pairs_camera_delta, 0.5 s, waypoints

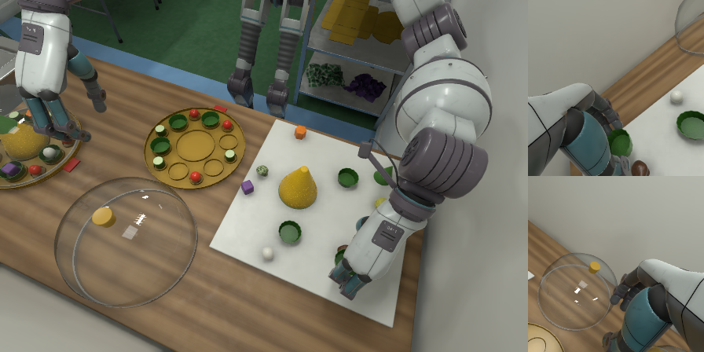R -326 -108 498, -3 50 87, -27 83 -49, 48, tips 21 24 153, 34 92 155, 9 92 154. L 167 168 529, -3 50 86, 51 -74 44, 44, tips 22 -25 153, 34 -89 154, 9 -89 154. Base. Camera 624, 3 -50 -87

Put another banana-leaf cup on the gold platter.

R: position x=+0 y=+0 z=+0 grip=+1 thumb thumb_x=+0 thumb_y=+0 thumb_z=+0 index index_x=+0 index_y=+0 index_z=-1 middle middle_x=+0 middle_y=+0 middle_z=+0 | L: position x=-163 y=-106 z=+22 rotation rx=-0.3 ry=+7.3 rz=+12.9 grip=-15 thumb thumb_x=+1 thumb_y=-10 thumb_z=-1 index index_x=+0 index_y=+6 index_z=-1 middle middle_x=+0 middle_y=+5 middle_z=-2 | base forward=+0 left=+0 turn_left=+0.0
